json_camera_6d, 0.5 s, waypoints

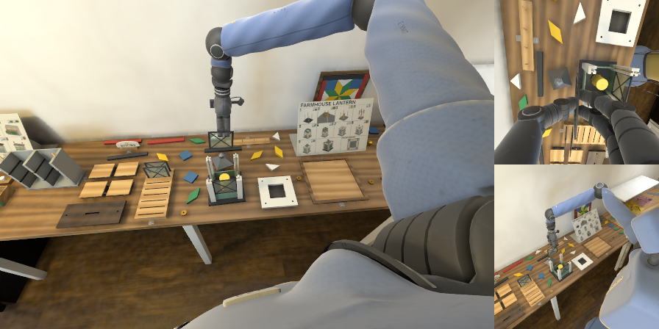R -106 -147 915, -7 69 72, 14 72 -68, 0, tips 0 -9 175, 15 11 178, -15 11 178. Base. Camera 901, 0 -64 -77
{"arm": {"position": [-0.106, -0.147, 0.915], "rotation": [0.988, -0.054, 0.145, 0.139, 0.724, -0.676], "gripper": 0.000, "thumb": [0.000, -0.009, 0.175], "index": [0.015, 0.011, 0.178], "middle": [-0.015, 0.011, 0.178]}, "base": [0.000, 0.000, 0.000]}

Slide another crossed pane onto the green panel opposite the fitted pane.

{"arm": {"position": [-0.100, -0.109, 0.887], "rotation": [0.988, -0.062, 0.140, 0.140, 0.740, -0.657], "gripper": 0.000, "thumb": [0.000, 0.005, 0.169], "index": [0.015, -0.004, 0.171], "middle": [-0.015, -0.005, 0.171]}, "base": [0.000, 0.000, 0.001]}
